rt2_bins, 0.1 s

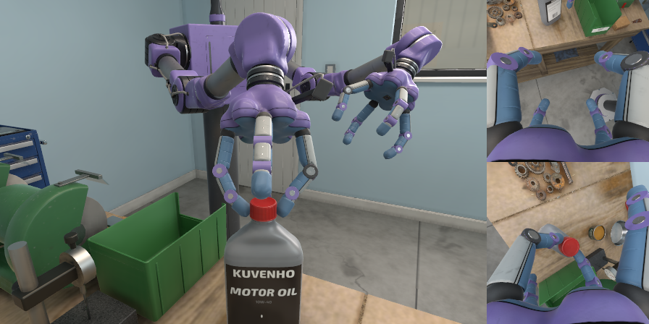R 881 -431 221, 41 -34 -85, -63 -78 0, 33, tips 0 -26 178, 130 0 170, 0 27 178, -129 0 169. L 762 -35 246, -1 -69 -72, -54 -61 59, 135, tips 0 78 179, 77 0 179, 0 -77 179, -77 0 179. Camera 1202 -677 421, -79 52 -31, 56 83 -3

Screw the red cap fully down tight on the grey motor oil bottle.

0 128 128 128 128 128 128 231 128 128 128 126 128 129 128 128 128 129 128 129 128 128 128 128 128 128 78 128 128 128 128 128 128 128 128 128 128 128 128
